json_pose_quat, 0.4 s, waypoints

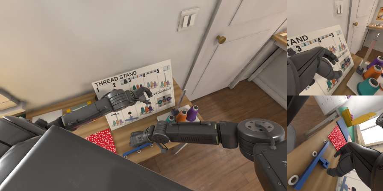R 273 133 57, 23 24 -94, -68 73 2, 26, tips 13 13 104, 13 65 105, 5 36 62, -8 34 56, -18 33 50. L 449 137 194, 20 -58 -79, -94 -33 0, 27, tips 13 -19 104, 20 -59 105, 5 -59 105, -8 -34 56, -18 -33 50. Base. Head 23 56. Camera 119 30 741, 51 22 -83, 39 -92 0
{"right": {"position": [0.273, 0.133, 0.057], "rotation": [0.155, -0.360, 0.917, 0.070], "gripper": 0.026, "thumb": [0.013, 0.013, 0.104], "index": [0.013, 0.065, 0.105], "middle": [0.005, 0.036, 0.062], "ring": [-0.008, 0.034, 0.056], "little": [-0.018, 0.033, 0.050]}, "left": {"position": [0.449, 0.137, 0.194], "rotation": [0.187, 0.773, -0.546, 0.264], "gripper": 0.027, "thumb": [0.013, -0.019, 0.104], "index": [0.020, -0.059, 0.105], "middle": [0.005, -0.059, 0.105], "ring": [-0.008, -0.034, 0.056], "little": [-0.018, -0.033, 0.050]}, "base": [0.000, 0.000, 0.000], "head": [0.400, 0.976]}

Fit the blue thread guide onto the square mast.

{"right": {"position": [0.276, 0.143, 0.024], "rotation": [0.161, -0.384, 0.907, 0.067], "gripper": 0.025, "thumb": [0.013, 0.014, 0.104], "index": [0.013, 0.064, 0.105], "middle": [0.005, 0.036, 0.063]}, "left": {"position": [0.449, 0.136, 0.194], "rotation": [0.187, 0.774, -0.545, 0.264], "little": [-0.018, -0.033, 0.049]}}
